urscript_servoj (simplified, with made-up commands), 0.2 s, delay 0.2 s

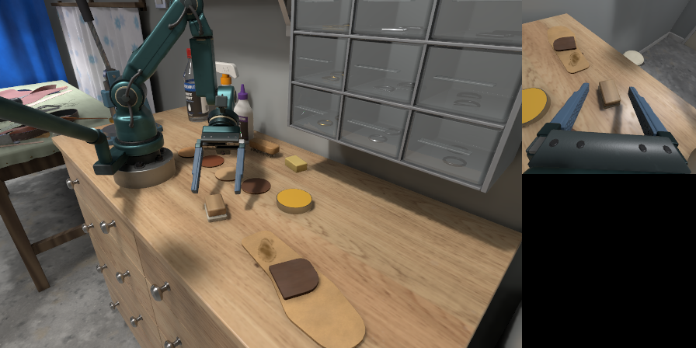R joints -14 35 144 -74 55 -1, 208 -148 53, -1 -82 -57, -100 1 0, 75. Camera 318 -689 381, -3 88 -48, 100 3 -1
servoj([-0.2476, 0.6042, 2.5203, -1.2992, 0.9651, -0.0222])
rq_move(17)

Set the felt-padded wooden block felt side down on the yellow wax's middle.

servoj([-0.1995, 0.6436, 2.5257, -1.3725, 0.9529, 0.0290])
rq_move(19)
